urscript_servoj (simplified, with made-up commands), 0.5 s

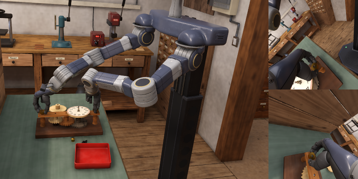R joints 1 67 -70 45 23 -89 94, 656 -105 119, 0 0 -100, 62 -79 0, 22, tips 15 29 124, 24 65 125, 6 66 125, -10 40 65, -21 39 59. L joints 18 72 -94 79 105 -62 -63, 404 -52 119, 0 0 -100, 43 90 0, 23, tips 15 -29 124, 24 -66 126, 6 -66 125, -10 -40 66, -21 -39 59. Torso joints 693. Base. Camera 870 1188 777, -44 -81 -38, -89 45 9
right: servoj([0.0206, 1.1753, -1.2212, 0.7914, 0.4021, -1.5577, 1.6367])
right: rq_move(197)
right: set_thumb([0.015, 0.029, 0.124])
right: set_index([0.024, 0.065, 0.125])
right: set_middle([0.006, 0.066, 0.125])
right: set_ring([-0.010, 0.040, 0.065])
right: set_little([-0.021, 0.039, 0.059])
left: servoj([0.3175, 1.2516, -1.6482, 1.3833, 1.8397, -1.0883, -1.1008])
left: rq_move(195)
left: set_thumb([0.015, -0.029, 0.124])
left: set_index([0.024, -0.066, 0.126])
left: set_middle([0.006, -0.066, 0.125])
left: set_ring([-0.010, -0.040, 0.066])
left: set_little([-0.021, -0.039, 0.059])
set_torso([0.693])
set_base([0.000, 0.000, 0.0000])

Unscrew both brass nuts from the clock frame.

right: servoj([0.1619, 1.1368, -1.2763, 0.9794, 0.4141, -1.4236, 1.4031])
right: rq_move(239)
right: set_thumb([0.017, 0.043, 0.120])
right: set_index([0.023, 0.058, 0.123])
right: set_middle([0.006, 0.058, 0.123])
right: set_ring([-0.009, 0.040, 0.059])
right: set_little([-0.020, 0.040, 0.054])
left: servoj([0.4036, 1.2837, -1.7406, 1.5402, 1.6925, -0.8591, -0.7084])
left: rq_move(240)
left: set_thumb([0.017, -0.047, 0.118])
left: set_index([0.022, -0.055, 0.122])
left: set_middle([0.006, -0.054, 0.121])
left: set_ring([-0.010, -0.040, 0.061])
left: set_little([-0.021, -0.039, 0.054])
set_base([0.000, 0.000, 0.0002])
